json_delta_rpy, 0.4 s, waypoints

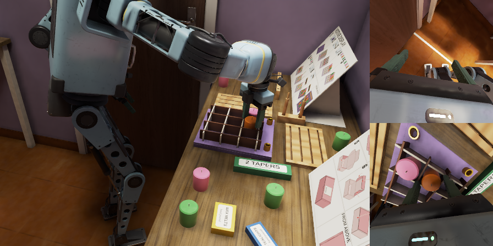R 418 -423 876, 1 0 -100, 13 -99 0, 58. L 138 196 638, 52 -16 -84, -18 -98 7, 110. Base. Camera -141 -1168 1447, 32 77 -55, 93 -37 3

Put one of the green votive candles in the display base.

{"right": {"position": {"x": -14.3, "y": -39.5, "z": 40.0}, "rotation": {"roll": -0.1, "pitch": -0.1, "yaw": -0.3}}, "left": {"position": {"x": 0.8, "y": 0.4, "z": 0.2}, "rotation": {"roll": -0.1, "pitch": 0.2, "yaw": -0.1}}, "base": {"forward": 0.3, "left": -0.4, "turn_left": 0.0}}
